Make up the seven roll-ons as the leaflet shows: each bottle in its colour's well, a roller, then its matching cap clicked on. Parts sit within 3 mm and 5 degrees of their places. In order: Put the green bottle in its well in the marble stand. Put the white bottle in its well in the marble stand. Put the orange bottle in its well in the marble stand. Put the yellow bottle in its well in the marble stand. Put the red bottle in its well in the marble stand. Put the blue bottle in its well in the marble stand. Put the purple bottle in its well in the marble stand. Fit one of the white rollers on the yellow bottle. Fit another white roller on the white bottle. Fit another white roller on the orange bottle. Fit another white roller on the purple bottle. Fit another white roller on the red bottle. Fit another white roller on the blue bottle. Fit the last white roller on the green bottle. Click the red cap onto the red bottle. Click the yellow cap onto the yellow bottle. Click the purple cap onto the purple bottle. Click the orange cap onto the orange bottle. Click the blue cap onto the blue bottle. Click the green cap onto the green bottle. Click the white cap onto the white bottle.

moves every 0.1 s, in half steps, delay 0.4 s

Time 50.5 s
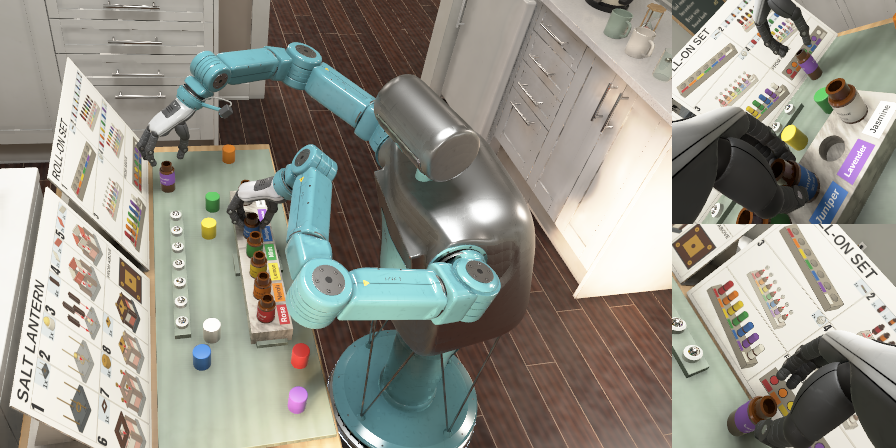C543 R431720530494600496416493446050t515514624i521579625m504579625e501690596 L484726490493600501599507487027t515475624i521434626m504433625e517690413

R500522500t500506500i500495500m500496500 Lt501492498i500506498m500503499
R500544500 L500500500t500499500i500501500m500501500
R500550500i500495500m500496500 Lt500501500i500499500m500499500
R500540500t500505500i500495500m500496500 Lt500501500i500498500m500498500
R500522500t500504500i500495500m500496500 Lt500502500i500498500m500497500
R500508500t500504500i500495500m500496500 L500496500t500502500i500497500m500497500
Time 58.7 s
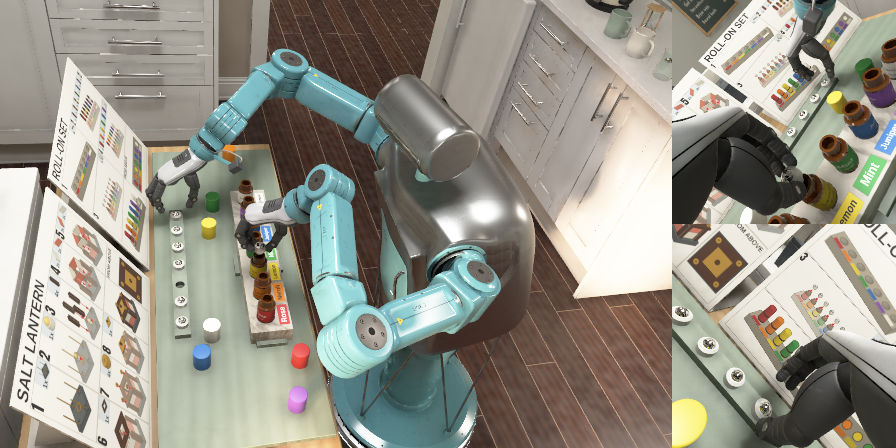C543 R440731503494600497408493461046t515516625i521578626m504577625e493688582 L490715462493600501599507487017t515470624i521439625m504439625e531688389

L501516502t500486496
L500522500
L500524500
L500520500
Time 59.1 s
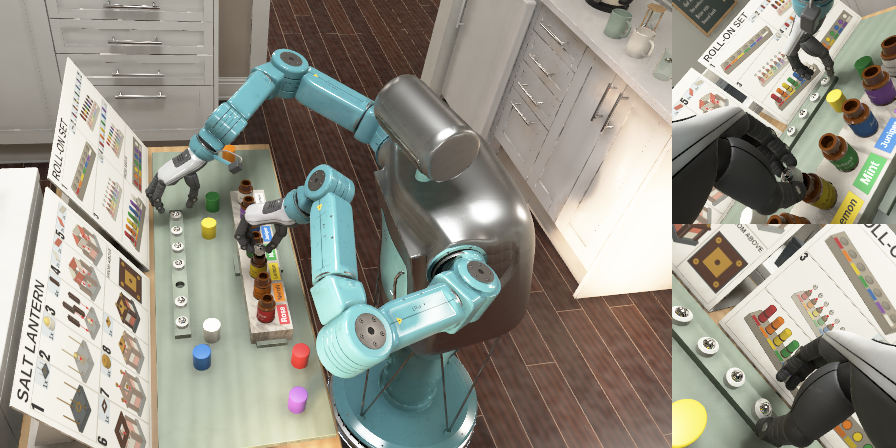C543 R440731502494600497408493461046t515516625i521578626m504577625e493688582 L490716462493600499599507487016t516470624i521439625m504439625e531688389

L500522500t500484495i499508497m501508497
L499522498t500482494i499509497m501509497
L499520498t501480494i499510497
L499510498t502480494i499511496
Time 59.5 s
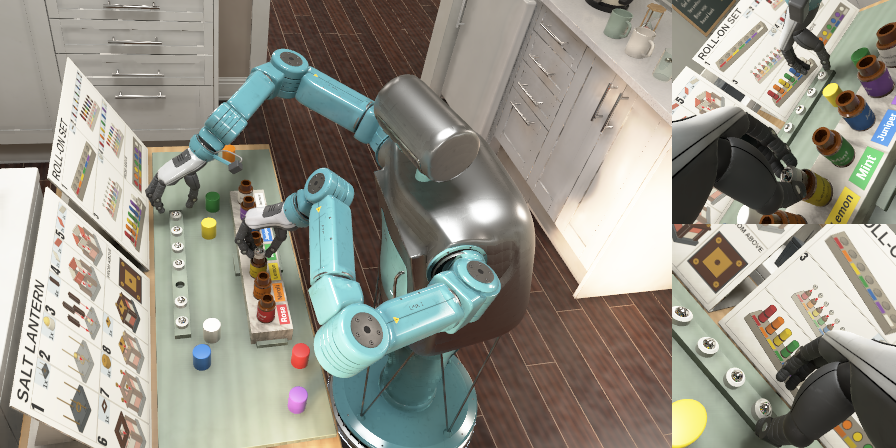C543 R440731502494600497408493461046t515516625i521578626m504577625e493688582 L490719462492600497599507487016t515470624i522439625m503439625e530689390

L499494498
L500488500
L500490500
Lt500487496i500508497m501507497
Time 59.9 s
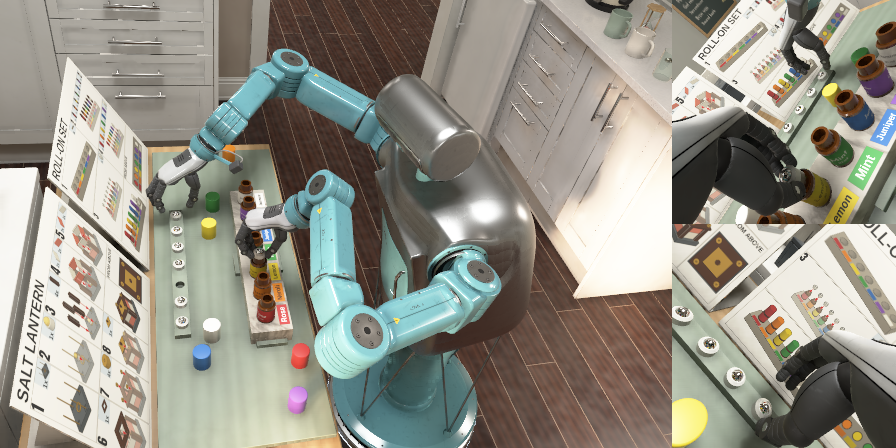C543 R440731503494600497408493461046t515516625i521578626m504577625e493688582 L490720462492600497599508487015t515470624i521440625m503439625e530689389

hold
Li500508498
Lt500486496i499507498
R500502500t500503500i500497500m500498500 Lt500488497i499506498m500505498
